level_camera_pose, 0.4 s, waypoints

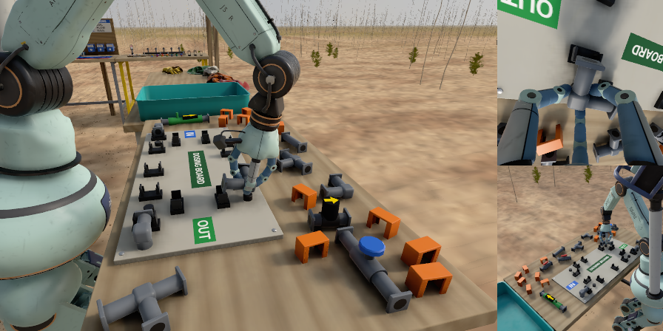R -3 321 577, -21 97 15, 5 -14 99, 29, tips 0 -23 145, 20 11 146, -19 11 146. Base. Camera 1197, 0 43 90, 100 1 0
R499580394479597515505486599029t500500500i500500500m500500500 B500500500

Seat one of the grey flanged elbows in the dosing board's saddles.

R499581395483598513505488599015t500519491i475484484m524488486
